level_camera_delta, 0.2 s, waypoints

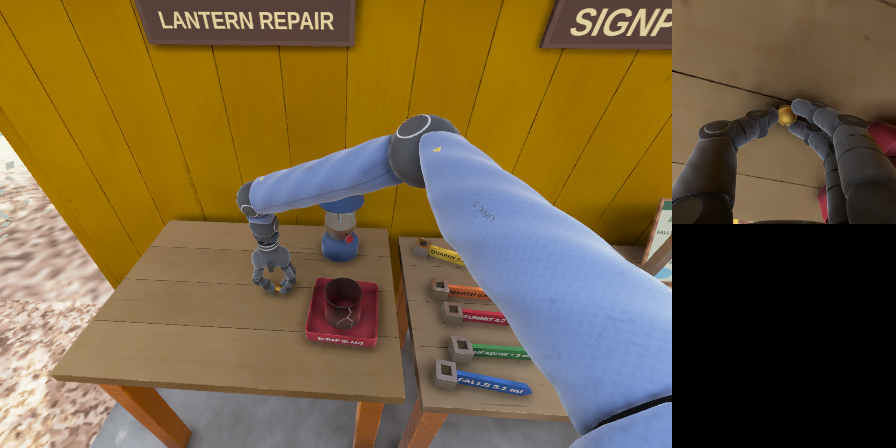R -193 779 639, 1 100 0, 99 -1 14, 14, tips 0 -18 175, 15 19 178, -15 18 178. Camera 801, 0 63 78, 100 0 0

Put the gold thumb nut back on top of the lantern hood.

R500494500500500500487t500510496i500490497m500493498
